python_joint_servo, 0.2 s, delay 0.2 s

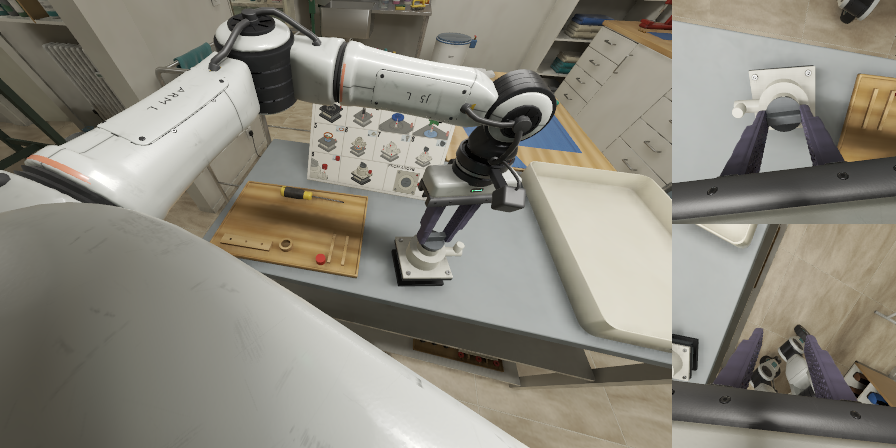R joints 105 73 -79 122 -72 109 -74, 340 -320 265, 0 0 -100, -80 -60 0, 56. L joints 97 12 -97 85 -82 85 109, 465 6 146, 0 0 -100, -60 80 0, 43. Torso joints 375. Base. Head 32 52. Camera 133 40 526, 52 32 -79, 53 -85 0
right.servo_j([1.828, 1.274, -1.372, 2.130, -1.256, 1.905, -1.300])
right.gripper.move(0.056)
left.servo_j([1.701, 0.206, -1.693, 1.484, -1.438, 1.487, 1.904])
left.gripper.move(0.043)
torso.move(0.375)
base.move(0.000, 0.000, 0.000)
head.move(0.558, 0.914)

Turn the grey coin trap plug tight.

right.servo_j([1.827, 1.273, -1.372, 2.129, -1.256, 1.905, -1.301])
left.servo_j([1.681, 0.208, -1.674, 1.485, -1.459, 1.499, 1.381])
left.gripper.move(0.033)
